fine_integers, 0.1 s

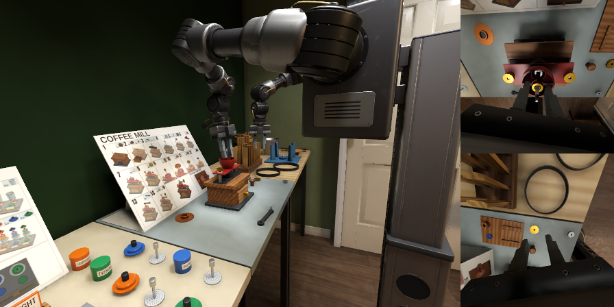R 511 -311 1029, 0 0 -100, -85 -52 -1, 33. L 487 19 1053, -17 1 -99, -8 -100 0, 29. Base. Camera -33 698 1227, 58 -79 -19, -81 -59 -4
51111,-31066,102948,-27388,15290,-29,3342,48662,1864,105280,-31216,1173,2684,2880,0,0,0

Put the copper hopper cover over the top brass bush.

51084,-31057,102978,-27386,15290,-32,3342,49642,2093,107265,-31215,1585,2559,4580,1,0,-4
